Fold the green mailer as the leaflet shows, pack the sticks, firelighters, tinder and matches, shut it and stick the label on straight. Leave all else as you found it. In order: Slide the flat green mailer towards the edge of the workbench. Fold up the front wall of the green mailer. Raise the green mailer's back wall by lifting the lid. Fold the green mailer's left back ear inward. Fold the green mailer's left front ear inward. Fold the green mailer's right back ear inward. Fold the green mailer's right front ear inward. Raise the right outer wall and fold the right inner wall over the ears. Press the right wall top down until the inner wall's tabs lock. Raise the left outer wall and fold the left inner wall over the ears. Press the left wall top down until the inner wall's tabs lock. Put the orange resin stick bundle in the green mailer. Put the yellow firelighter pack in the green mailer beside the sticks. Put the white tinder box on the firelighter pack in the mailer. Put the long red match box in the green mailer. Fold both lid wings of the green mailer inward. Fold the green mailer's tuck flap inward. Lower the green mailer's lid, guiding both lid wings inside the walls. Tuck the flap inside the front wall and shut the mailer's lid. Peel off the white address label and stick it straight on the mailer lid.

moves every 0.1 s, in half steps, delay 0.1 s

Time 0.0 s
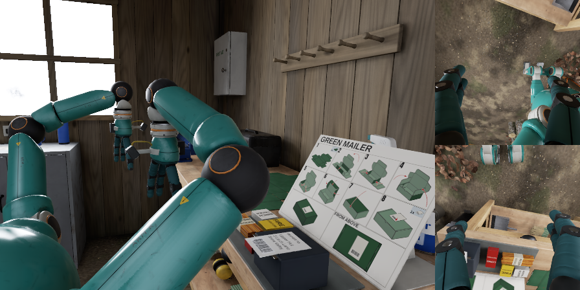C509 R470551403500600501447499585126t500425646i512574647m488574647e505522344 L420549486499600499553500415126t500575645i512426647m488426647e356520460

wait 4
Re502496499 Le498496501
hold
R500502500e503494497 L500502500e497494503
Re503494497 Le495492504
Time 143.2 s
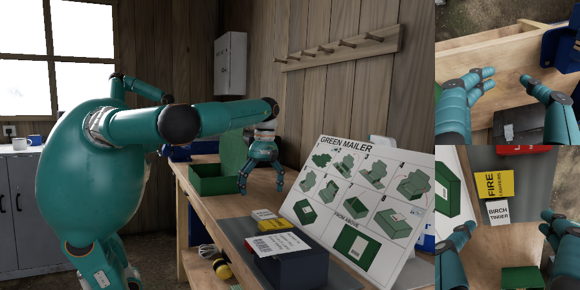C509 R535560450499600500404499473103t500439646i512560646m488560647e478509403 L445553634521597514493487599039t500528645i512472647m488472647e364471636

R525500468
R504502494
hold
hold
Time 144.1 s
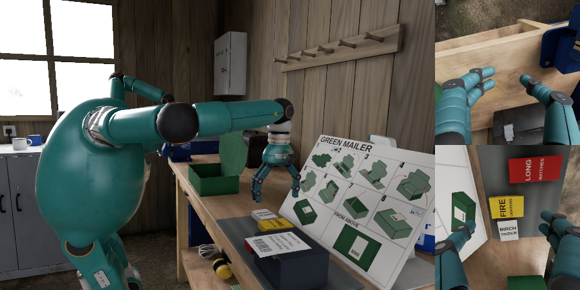C509 R541560441501600500404500473103t500439646i512560646m488560647e477508403 L445553634521597514493487599039t500528645i512472647m488472647e364471637

hold
hold
R501532502t500502500i500499500
R503564503500498500500t500501500m500499500
R503576503
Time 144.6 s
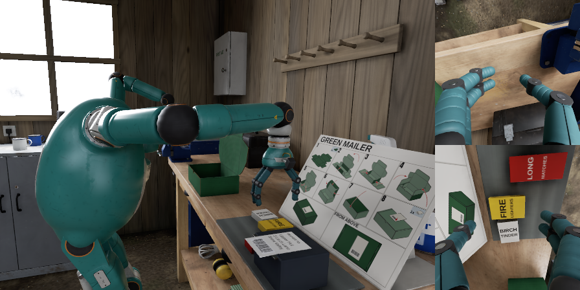C509 R542567441500600500404500472102t500440646i512559646m488559647e478511403 L445553634520597514493487599039t500528645i512472647m488472647e364471637

R503572501
R500564500
R497552499
R498530501
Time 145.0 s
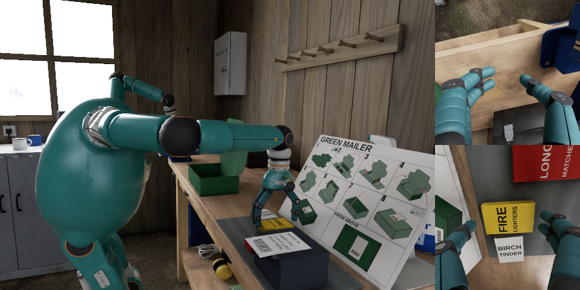C509 R542580441500600499404500472102t500440646i512559646m488559647e478515403 L445553634521597514493487599039t500528645i512472647m488472647e364471637

R500508500
hold
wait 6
Rt500504500i500494500m500496500
hold
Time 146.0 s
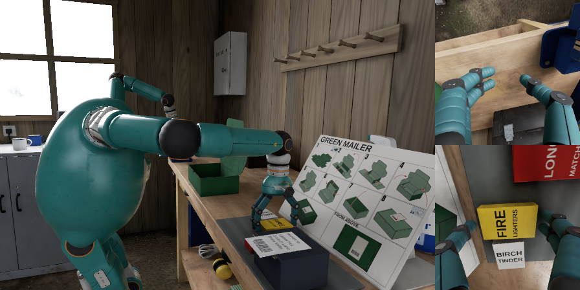C509 R542582441501600500404500472102t500440646i512559646m488559647e478517403 L445553634521597514493487599039t500528645i512472647m488472647e364471637

Rt500504500i500494500m500496500
Rt500503500i500494500m500496500
Ri500494500m500496500
Rt500502500i500494500m500496500
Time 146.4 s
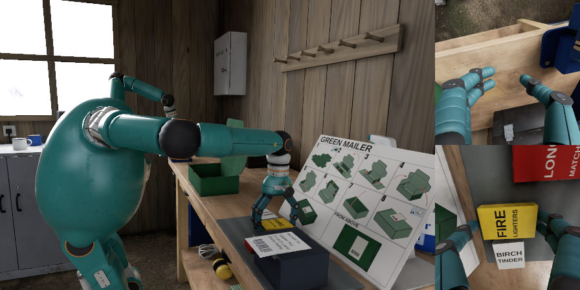C509 R542582441501600500404500472091t500445646i512551646m488554647e478517403 L445553634521597514493487599039t500528645i512472647m488472647e364471637

Rt500503500i500494500m500496500
Rt500504500i500494500m500496500
Rt500504500i500494500m500496500
Rt500499500i500500501m500496500
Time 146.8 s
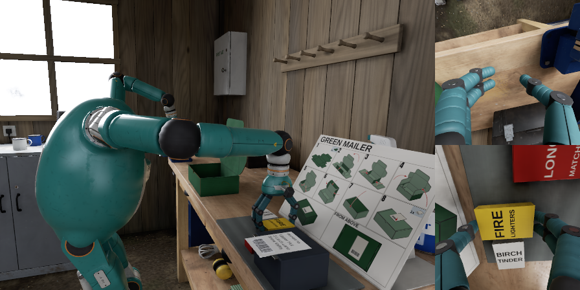C509 R542582441501600500404500472083t500447645i512546646m488549647e478517403 L445553634521597514493487599039t500528645i512472647m488472647e364471637

Rm500495500
Rm500495500
Rm500500499
Rt500507500i500498500m500499500
Rt500511500i500495499m500497500
Rt500513500i500493499m500493500
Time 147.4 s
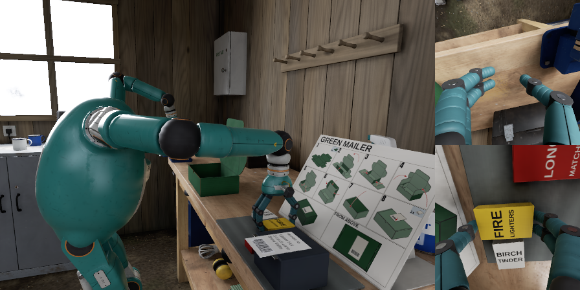C509 R542582441501600500404500472083t500446645i512547647m488546646e478517403 L445553634521597514493487599039t500528645i512472647m488472647e364471637

Rm500492500
Ri500491500m500490500
hold
Rm500491500
hold
R499488498
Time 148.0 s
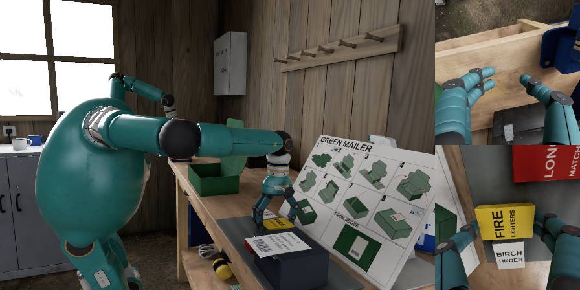C509 R542582441501600500404500472080t500449645i512545647m488546647e478517403 L445553634521597514493487599039t500528645i512472647m488472647e364471637

R499468498
R500444500
R501424502
R495418510
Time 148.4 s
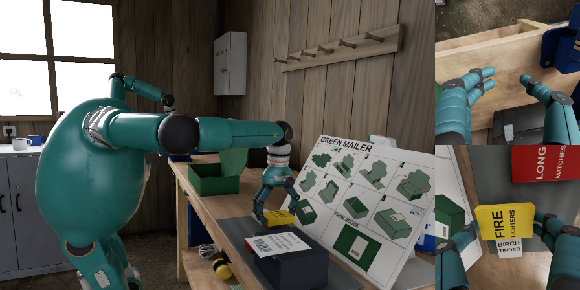C509 R542571441501600500404500472080t500449645i512545647m488546647e478513403 L445553634521597514493487599039t500528645i512472647m488472647e364471637

R485426526
R472448549e504478507
R461472574e508486510
R452486590502500499500
